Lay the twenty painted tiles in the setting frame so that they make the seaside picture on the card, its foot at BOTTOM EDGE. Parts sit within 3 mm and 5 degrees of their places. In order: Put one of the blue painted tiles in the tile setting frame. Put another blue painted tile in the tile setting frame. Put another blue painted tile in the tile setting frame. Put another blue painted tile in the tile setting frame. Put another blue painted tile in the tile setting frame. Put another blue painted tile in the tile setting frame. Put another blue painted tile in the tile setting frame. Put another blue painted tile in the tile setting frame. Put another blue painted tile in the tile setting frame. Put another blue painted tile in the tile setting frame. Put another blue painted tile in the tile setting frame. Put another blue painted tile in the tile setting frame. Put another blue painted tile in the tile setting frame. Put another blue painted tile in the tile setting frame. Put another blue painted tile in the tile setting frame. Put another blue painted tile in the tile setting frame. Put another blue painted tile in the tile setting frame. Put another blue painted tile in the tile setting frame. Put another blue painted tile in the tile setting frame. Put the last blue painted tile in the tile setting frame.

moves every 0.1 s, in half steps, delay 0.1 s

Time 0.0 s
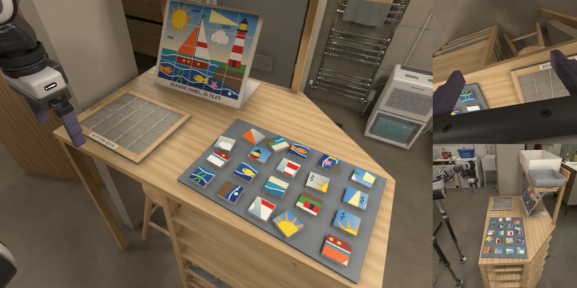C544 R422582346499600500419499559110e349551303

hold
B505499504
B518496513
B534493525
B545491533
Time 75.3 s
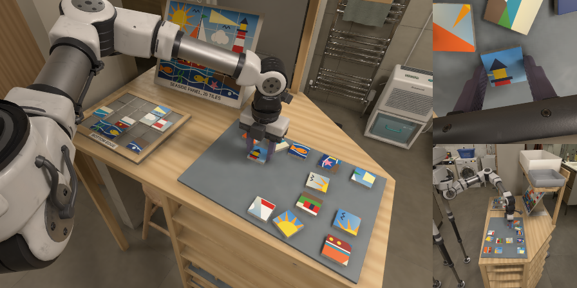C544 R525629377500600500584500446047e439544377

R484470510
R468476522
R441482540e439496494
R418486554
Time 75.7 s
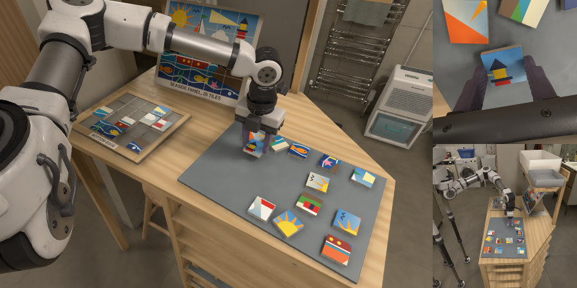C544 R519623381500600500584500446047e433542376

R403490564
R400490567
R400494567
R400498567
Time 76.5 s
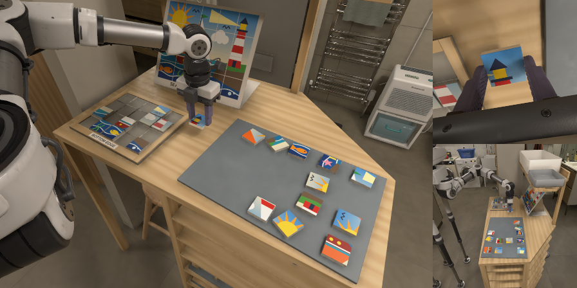C544 R479622407500600500584500446047e402542367

R410506560
R424508550
R447514536
R468516523
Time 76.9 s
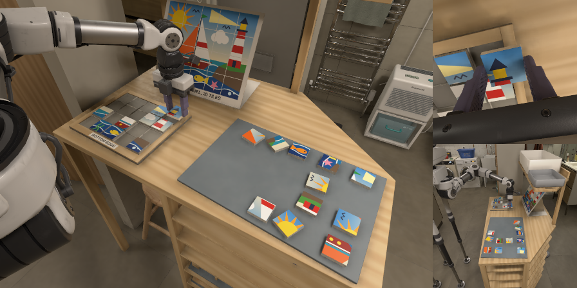C544 R463624417500600500584500446047e395544363

R486512510
hold
hold
R500498500
hold
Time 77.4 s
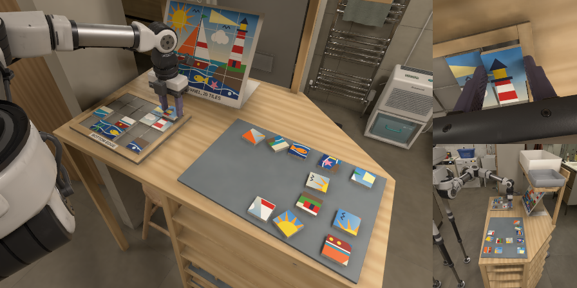C544 R461625419499600500584500446047e394545363

R500502500
R497510501500502500500
R497514501
R497516501
R500514500
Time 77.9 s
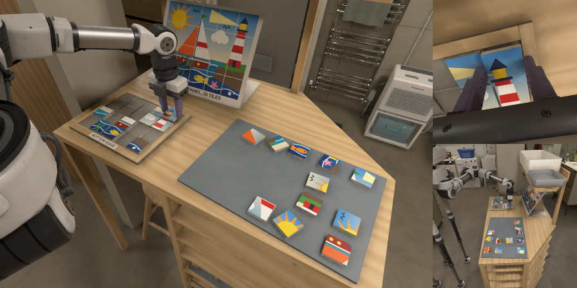C544 R461627419499600500584500446047e394546364

R500510500
R500504500501500498510
R500502500501500498507
R500502500500500500500
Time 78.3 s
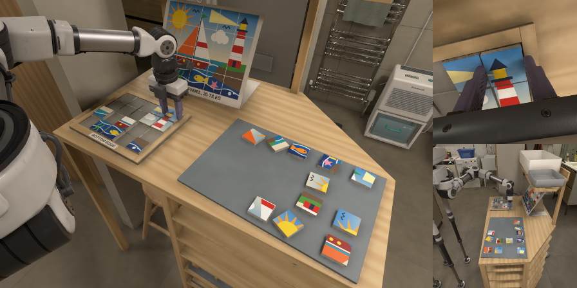C544 R461629419500600500584500446047e394547363

hold
hold
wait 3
R500488500
R503476499
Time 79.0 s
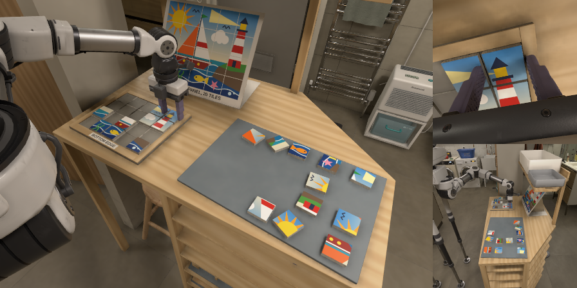C544 R461629419500600500584500446054e394547364

R518472491
R539476481
R571480468
R597484457
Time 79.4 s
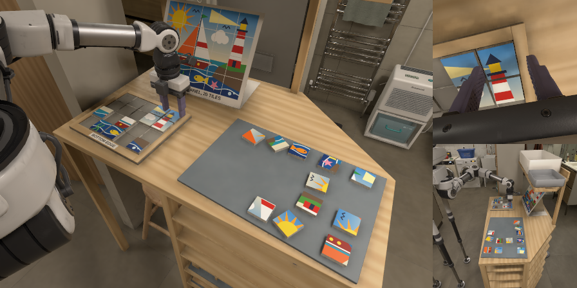C544 R466624417500600500584500446054e397544365

R611488446500502500500
R616492444
R618494444500502500500
R618496444
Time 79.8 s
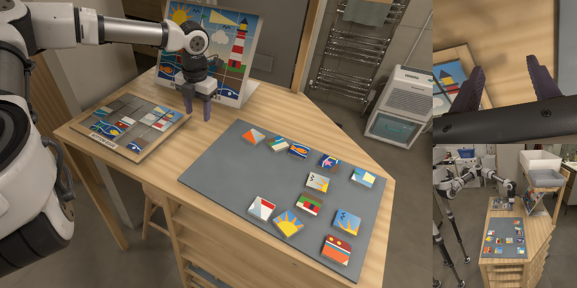C544 R488621406500600500583500445054e411542371

R618496444
R618498444500502500500
R617498446
R616500444
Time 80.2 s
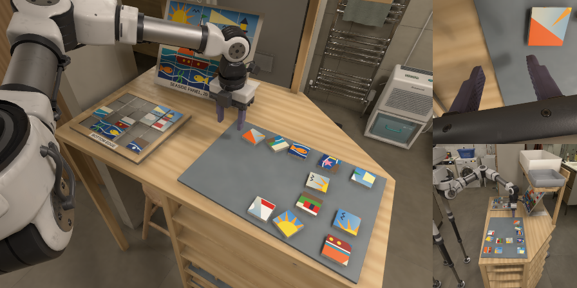C544 R512621395499600500583501444054e430542375

R615502446
R618502444501502498500
R617502446
R618504444
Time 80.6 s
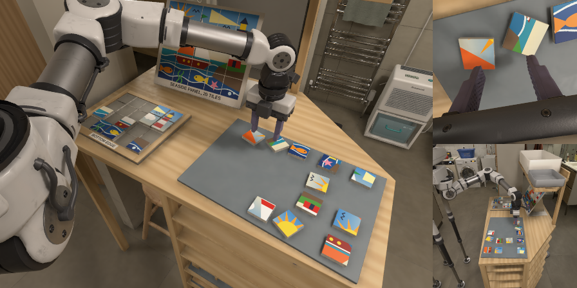C544 R535621385500600500582501443054e451544376

R617506446500502500500
R615506446
R605506451
R588508458501502498500
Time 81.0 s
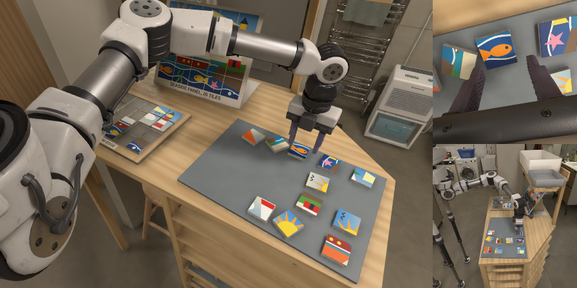C544 R559622374499600500582501443054e473547371

R563510471
R539512483
R517508493
R505504497
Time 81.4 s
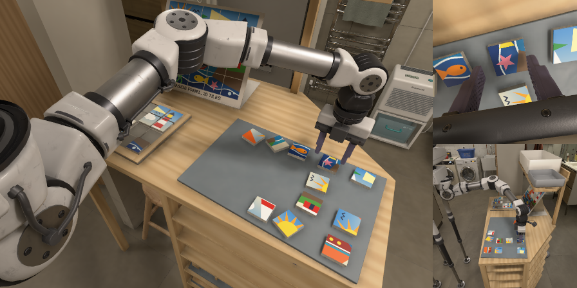C544 R570624368500600500581500442054e482550368

hold
hold
R500510500
R498520499
R498526499
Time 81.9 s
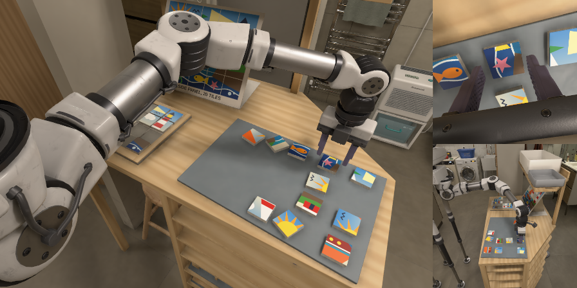C544 R570625368500600500581500442054e482551368

R498524499
R500518500
R500510500
hold
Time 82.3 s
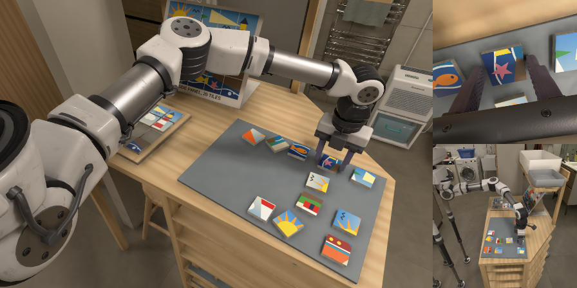C544 R570630368500600500581500442054e482552368

hold
R500500500500498500490
hold
R500500500500500500500
hold
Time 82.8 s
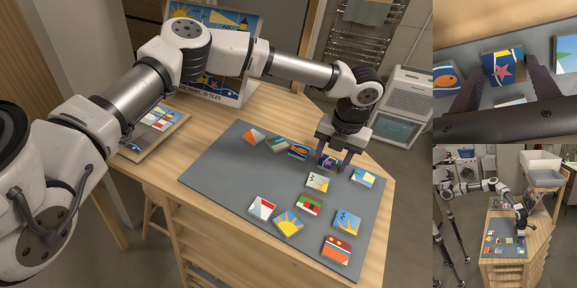C544 R570630368500600500582500443054e482552368

hold
R500500500500500500495
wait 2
R500486500
R497474501500498500500
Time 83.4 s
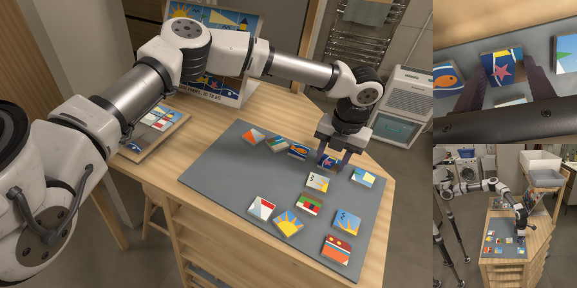C544 R570630368500600500582500442047e482552368

R480470504500492500500
R453478509500486500500
R418486514500474500500
R389488520497464501500e393476534
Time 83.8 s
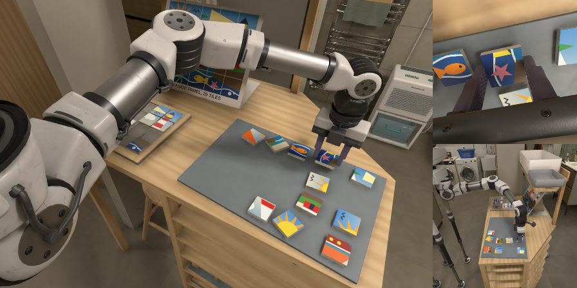C544 R564625369500600501585500448047e474547371

R370490522497458501500
R363492524497456501500
R363494524499454502500
R363496524499454502500
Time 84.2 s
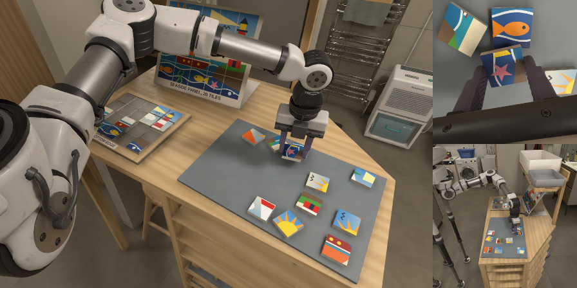C544 R539623374500600500597500474047e448542376

R363496524500454500500
R363496524500454500500
R363496524499454502500
R365498525497454501500
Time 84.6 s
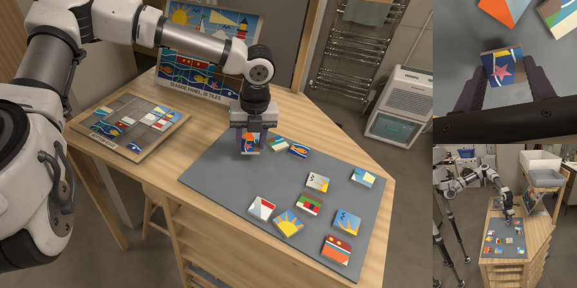C544 R511622378500600501600500506047e423535372

R363500524497456501500e378486456
R365502525500456500500e371516451
R365502525500456500500e377522445
R365504525500454500500e389506434
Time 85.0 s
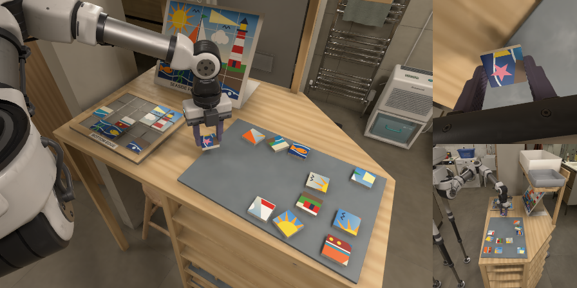C544 R484623383500600500593500537047e397536363

R365502525499454502500e403492428
R365504525499456502500
R365504525499456502500
R366506526500456500500
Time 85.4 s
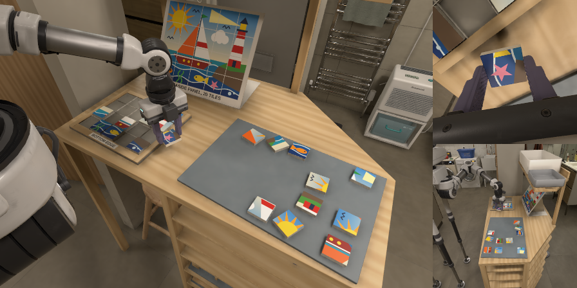C544 R457623388500600500577500564047e379535348

R378506523500460500500
R396508518500466500500
R427510513499476502500
R455512509501484503500
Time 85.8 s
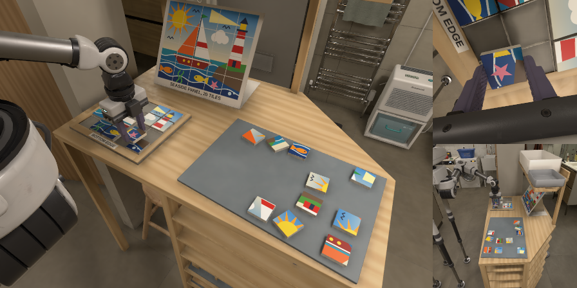C544 R433625392501600500558500582047e370535336

R480508504
hold
R500500500500500500500
hold
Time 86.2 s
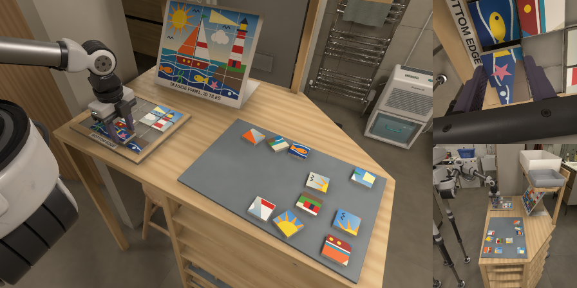C544 R429626393500600500554500584047e369535335

hold
R501506503
R501514503
R499520502
R500518500
R501514498
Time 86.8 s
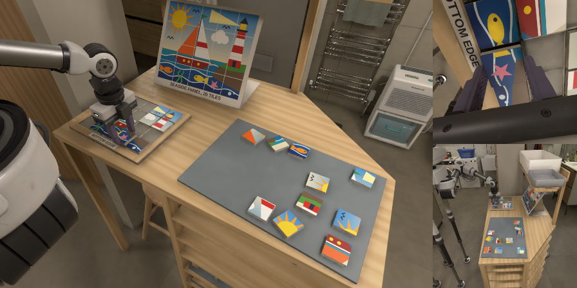C544 R429629393500600500554500584047e369537336

R501508498500500500510
R500504500500500500507
hold
hold
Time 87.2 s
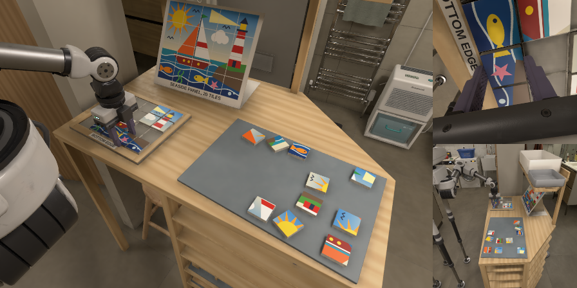C544 R430630393500600500554500584055e369537336

hold
hold
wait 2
R500488500
R503476499
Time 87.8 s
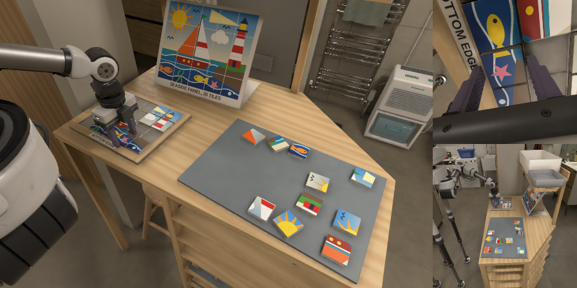C544 R430630393499600500554500584054e369537336

R518470491500506500500
R539474481500514500500
R573476466500526500500
R599480451500534500500
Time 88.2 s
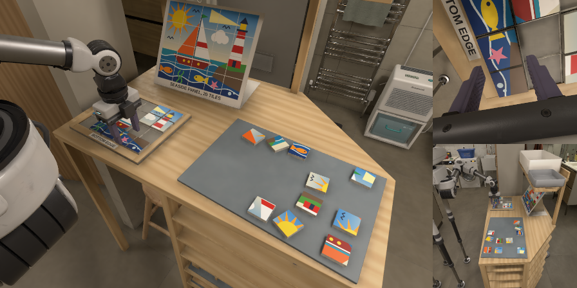C544 R437624390499600500561500579054e371533337

R617484440498538499500e535510551
R620488439498540499500e535536561
R621494439500540500500e548534569
R621496439500540500500
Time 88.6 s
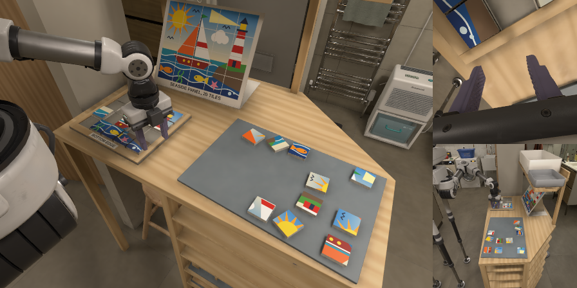C544 R460622378499600500580500560054e380537349

R621496439500540500500
R621496439499540497500
R620498439499540497500
R619498441500540500500
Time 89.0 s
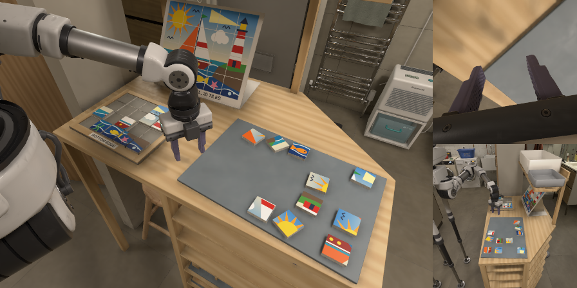C544 R485621366500600500593500535054e399538364

R621498441500540500500
R621500439500542500500
R620502439498542499500
R619502441501540498500
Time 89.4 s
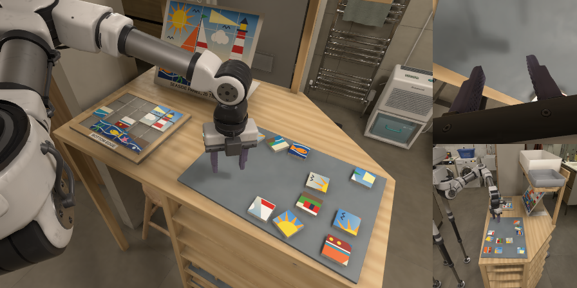C544 R509621354499600500600501507054e425539374

R621502441501540498500e633520518
R621502441501540498500e636524507
R621504441500540500500
R621504441500540500500
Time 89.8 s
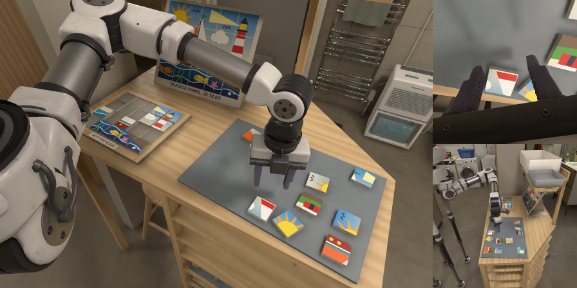C544 R533621342499600500598501480054e453543376

R621504439501540498500
R619506441499540497500
R606506447501536498500
R591508455500530500500
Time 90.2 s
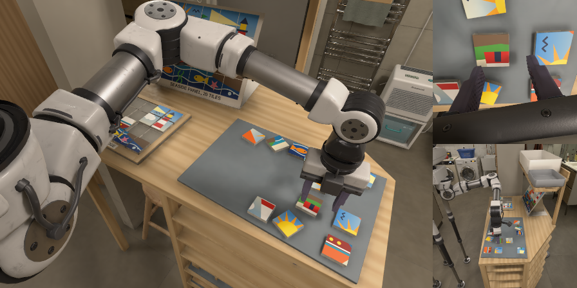C544 R557623330499600500589501454054e478547369

R564510470501522498500
R539512481501514498500
R517508493
R507502498
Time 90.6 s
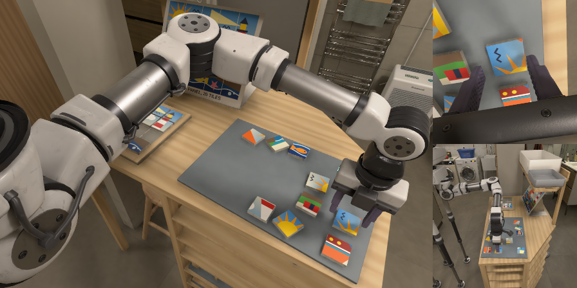C544 R567624325500600501583501444054e488550365

hold
hold
hold
R499510502
R499520502
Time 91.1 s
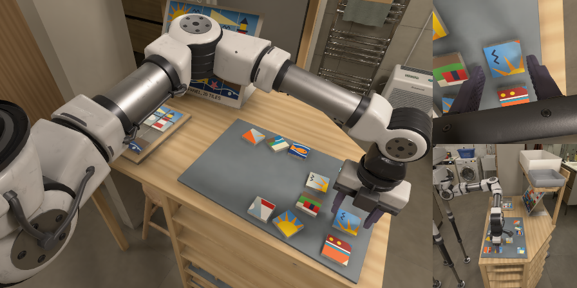C544 R567625326500600501583500444054e488550365

R499526502
R502524501
R500518500
R500510500
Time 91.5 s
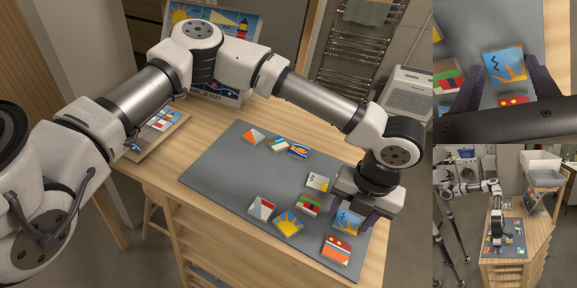C544 R567630326500600501583500444054e488552365

hold
hold
R500500500500500500490
hold
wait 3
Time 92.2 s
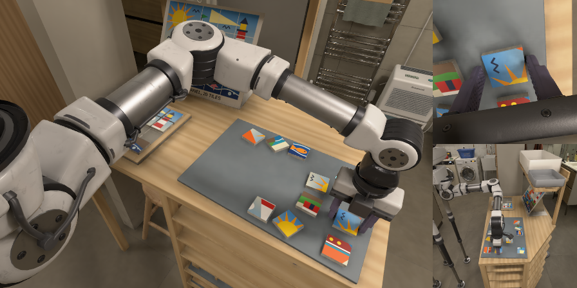C544 R567630326500600501583500444047e488553365

R500500500500500500495
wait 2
R500486500
R497474501
R486472512500504500500
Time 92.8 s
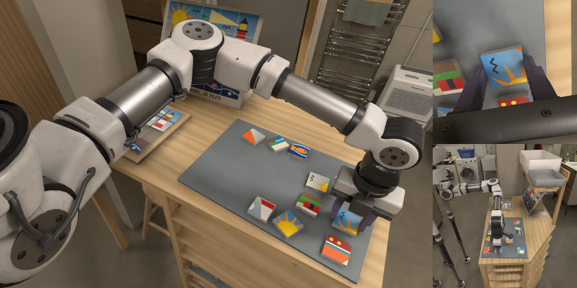C544 R567628326500600501583500444047e488551365

R466482527500510500500
R438486552498520499500
R415488570498528499500
R401492582499532502500
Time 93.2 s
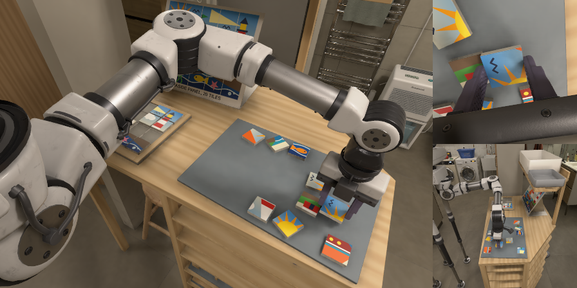C544 R556624335501600500576500435047e475549371

R399494584499532502500
R396496585499534502500
R396494587500534500500e375502520
R396496587500534500500e373500511
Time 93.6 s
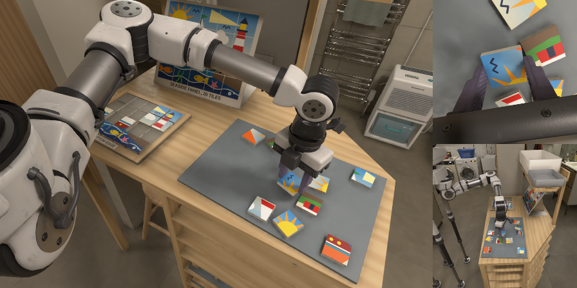C544 R535623352500600500558500419047e450547377

R398496586500532500500e376496501
R398498586502532501500e383498493
R398496586502534501500e387500486
R397498588500534500500
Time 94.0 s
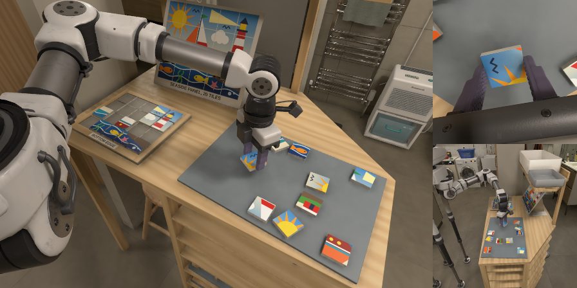C544 R514623369500600500539500408047e426547376

R397498588500534500500
R398500586500534500500
R398500586502534501500
R397500588502534501500
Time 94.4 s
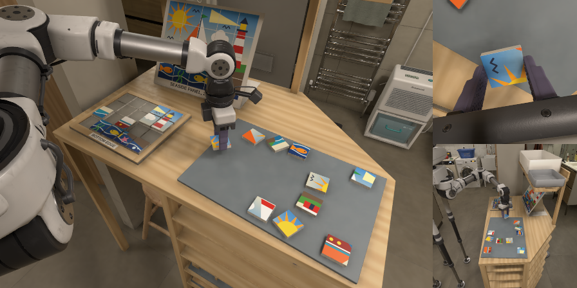C544 R493622386500600500516500401047e406548370

R396502587501534503500
R396502587499534502500
R398502586500534500500
R398502586500534500500
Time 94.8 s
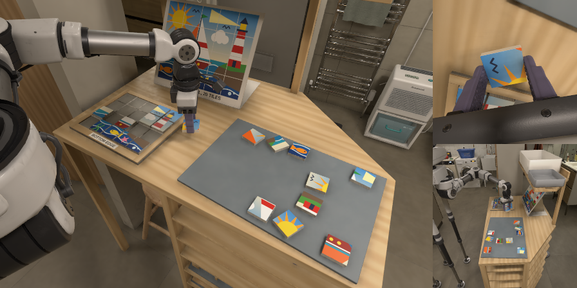C544 R472623404500600500493500400047e394549364

R398502586502534501500
R397504588502534501500
R397504588502534501500
R396504587502534501500
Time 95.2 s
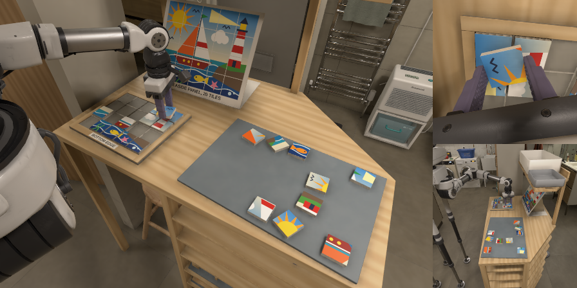C544 R452623421500600500470500405047e387552360

R399504584502534501500
R407506578502530501500
R421508566501526503500
R445508548501518503500
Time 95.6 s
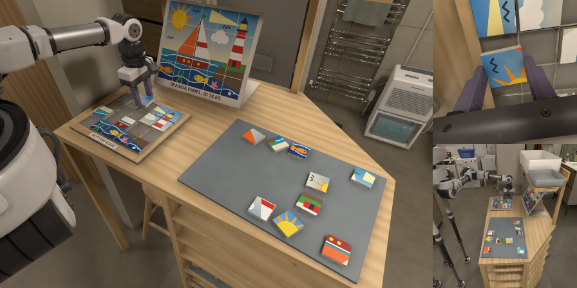C544 R433625436500600500451500413047e387555360

R468510530502512501500
R488506513500506500500
hold
R500500500
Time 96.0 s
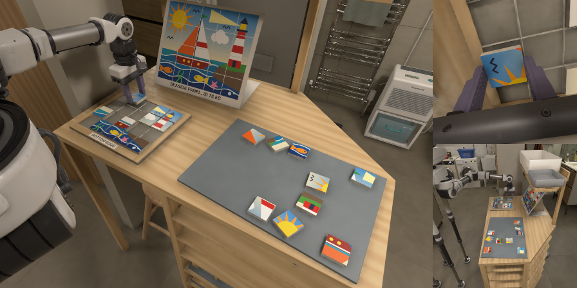C544 R429626440500600500446500416047e388556360

R500500500
hold
R500504500
R499510497500502500500
R499516497
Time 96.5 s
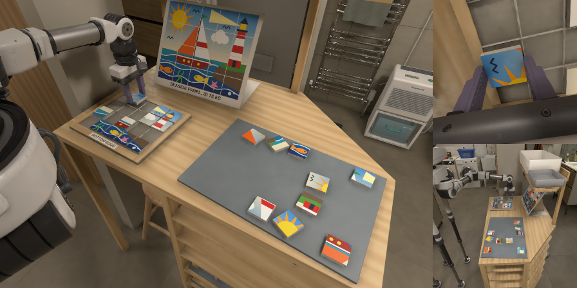C544 R428627440500600500446500416047e388557360

R499520497
R501518498
R500512500
R500506500500500500510
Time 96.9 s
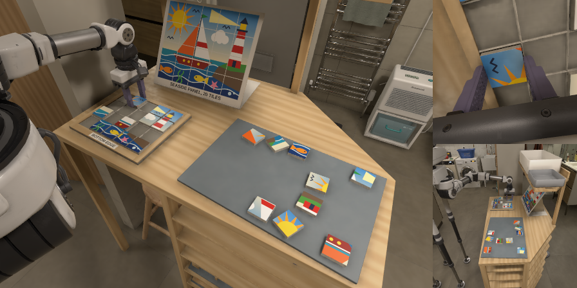C544 R428630439500600500446500416047e388558360

R500502500500500500507
hold
hold
hold
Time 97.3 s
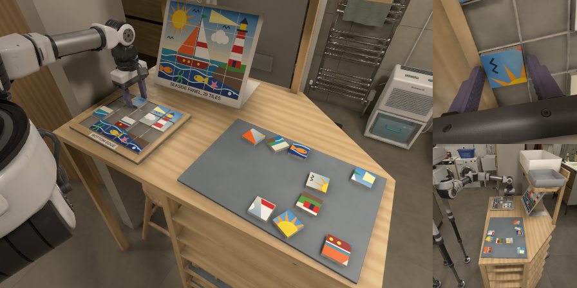C544 R428630439500600500446500416057e388558361

hold
hold
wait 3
R500488500
R503476499
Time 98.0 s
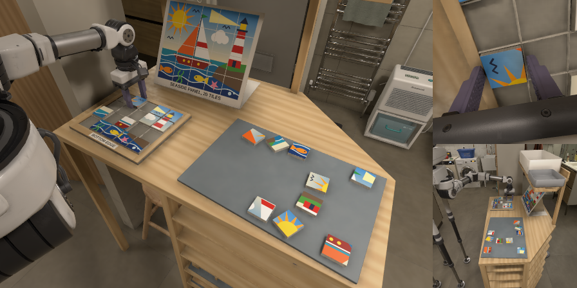C544 R428630439500600500446500416054e388558360

R518470491
R538474478
R573478462500502500500
R598480449
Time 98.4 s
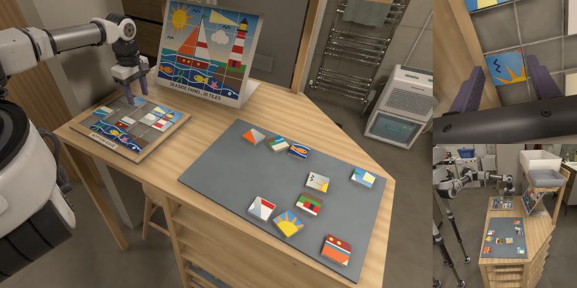C544 R433625437500600500446500416054e388554360

R615486439
R618490438500502500500
R620492437
R620494437e540498525
